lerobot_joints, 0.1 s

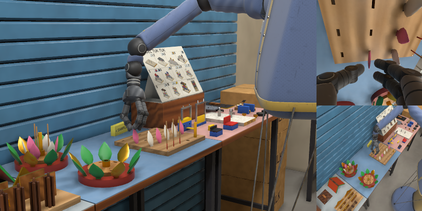R joints 106 59 -135 105 -44 20 -17, 667 -368 77, -7 41 -91, -87 42 26, 19, tips 0 -22 176, 15 20 178, -15 20 178. Torso joints 811. Base. Camera 274 1370 503, 16 -97 -19, -99 -16 -1
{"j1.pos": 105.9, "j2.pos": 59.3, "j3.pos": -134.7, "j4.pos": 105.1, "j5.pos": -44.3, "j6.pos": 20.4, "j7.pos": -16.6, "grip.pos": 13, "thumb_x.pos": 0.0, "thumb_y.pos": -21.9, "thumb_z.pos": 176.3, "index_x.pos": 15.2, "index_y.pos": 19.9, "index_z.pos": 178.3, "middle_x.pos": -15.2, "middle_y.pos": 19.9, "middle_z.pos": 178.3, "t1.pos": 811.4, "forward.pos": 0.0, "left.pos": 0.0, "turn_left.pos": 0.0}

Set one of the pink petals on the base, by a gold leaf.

{"j1.pos": 101.6, "j2.pos": 59.9, "j3.pos": -130.9, "j4.pos": 104.5, "j5.pos": -45.4, "j6.pos": 19.1, "j7.pos": -17.6, "grip.pos": 9, "thumb_x.pos": 0.0, "thumb_y.pos": -19.5, "thumb_z.pos": 176.3, "index_x.pos": 15.2, "index_y.pos": 16.8, "index_z.pos": 178.2, "middle_x.pos": -15.2, "middle_y.pos": 16.7, "middle_z.pos": 178.2, "t1.pos": 809.8, "forward.pos": 0.0, "left.pos": 0.0, "turn_left.pos": 0.0}
